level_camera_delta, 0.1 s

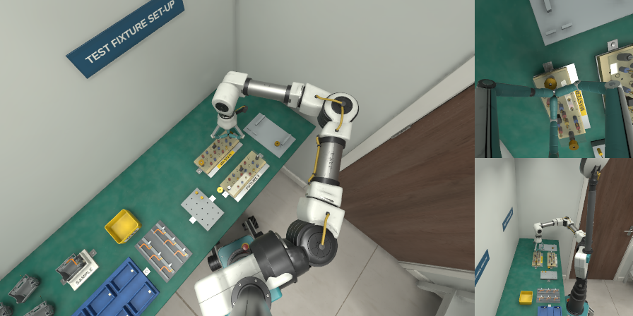R -43 885 445, -1 100 1, 0 1 -100, 5, tips 0 -8 167, 8 5 168, -8 4 168. Base. Camera 939, 0 93 36, 100 0 0

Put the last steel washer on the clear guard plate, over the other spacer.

R556491458499500499495t500504498i494497497m506497497 B500500500
